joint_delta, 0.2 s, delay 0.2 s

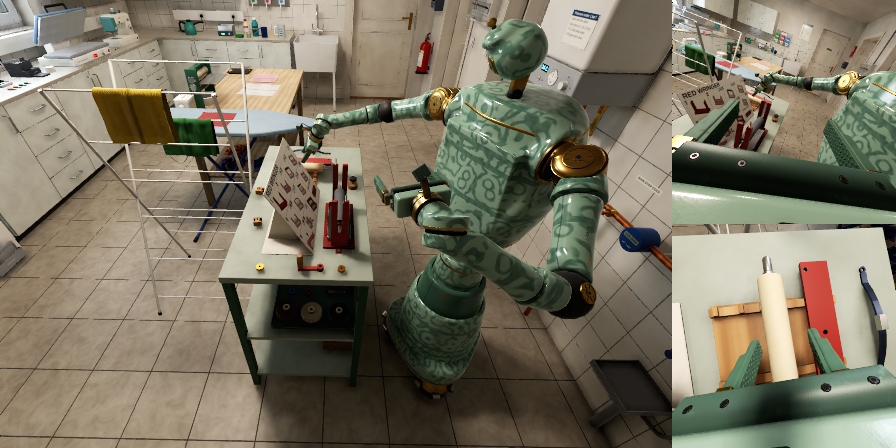R joints 11 68 -9 65 -144 61 -10, 414 -731 100, 34 -38 -86, -37 -89 25, 60. L joints 58 42 -35 98 -66 84 -76, 438 102 456, -21 -98 -7, -97 20 9, 110. Torso joints 404. Base. Camera 832 616 834, -31 -70 -64, -92 39 2

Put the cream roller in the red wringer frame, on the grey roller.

R509486497482489485506500 B500500500
